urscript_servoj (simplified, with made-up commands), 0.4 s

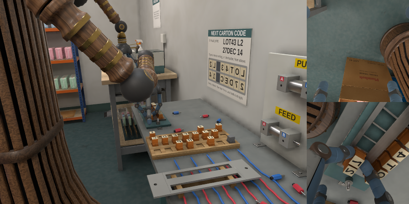R joints -9 39 -77 92 38 -100 90, 381 260 863, 1 -1 -100, 100 1 1, 18, tips 0 -21 179, 116 0 177, 0 17 178, -115 0 177. L joints 107 119 -142 115 106 -34 143, 211 744 1023, 0 0 -100, 93 -38 0, 195, tips 0 110 179, 110 0 179, 0 -110 179, -110 0 179. Torso joints 475. Base. Camera 413 -862 1271, -1 96 -30, 100 -1 -5
right: servoj([-0.1603, 0.6751, -1.3505, 1.6130, 0.6572, -1.7430, 1.5775])
right: rq_move(231)
right: set_thumb([0.000, -0.021, 0.179])
right: set_index([0.116, 0.000, 0.177])
right: set_middle([0.000, 0.017, 0.178])
right: set_ring([-0.115, 0.000, 0.177])
left: servoj([1.8621, 2.0832, -2.4781, 2.0017, 1.8508, -0.5939, 2.4937])
left: rq_move(0)
left: set_thumb([0.000, 0.110, 0.179])
left: set_index([0.110, 0.000, 0.179])
left: set_middle([0.000, -0.110, 0.179])
left: set_ring([-0.110, 0.000, 0.179])
set_torso([0.475])
set_base([0.000, 0.000, 0.0000])

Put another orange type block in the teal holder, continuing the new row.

right: servoj([-0.1618, 0.6793, -1.3422, 1.6200, 0.6650, -1.7546, 1.5779])
right: rq_move(218)
right: set_thumb([0.000, -0.024, 0.178])
right: set_index([0.115, 0.000, 0.177])
right: set_middle([0.000, 0.025, 0.180])
set_base([0.000, 0.000, -0.0001])
